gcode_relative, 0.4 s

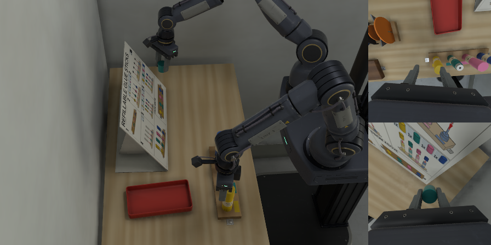R 605 -332 125, 11 9 -99, 65 -76 0, 35. L 444 298 187, 0 0 -100, -18 -98 0, 54. Base. Camera 636 1059 1430, -6 -64 -77, -100 7 1

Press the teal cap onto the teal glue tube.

T1 G91 G1 X-29.7 Y82.9 Z32.4 A-0.1 B-0.1 C-1.9 S25.4
T2 G91 G1 X38.8 Y40.2 Z-4.6 A0.3 B-0.1 C0.0 S93.8
